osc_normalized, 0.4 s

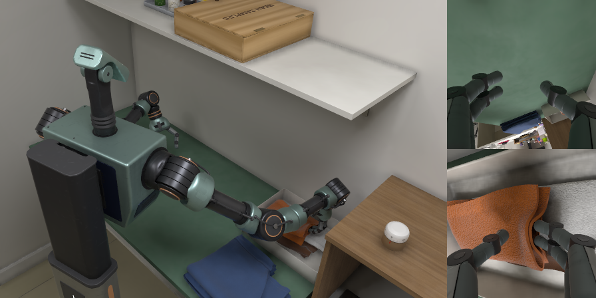R 542 -506 69, 13 32 -94, -30 -89 -35, 34, tips 0 -26 146, 12 25 147, -12 25 147. L 584 186 122, -11 -50 -86, 73 -62 27, 51, tips 0 34 145, 12 -33 147, -12 -34 147. Base. Camera -666 -780 1243, 71 39 -58, 51 -86 4

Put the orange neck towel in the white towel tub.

[0.009, -0.002, 0.000, 0.000, 0.000, 0.000, 0.46, 0.000, 0.000, 0.000, 0.000, 0.000, 0.000, 0.000, 0.000, 0.000, 0.000, 0.000, 0.000, 0.000, 0.000, 0.000, 0.19, 0.000, 0.000, 0.000, 0.000, 0.000, 0.000, 0.000, 0.000, 0.000, 0.000, 0.000, 0.000]
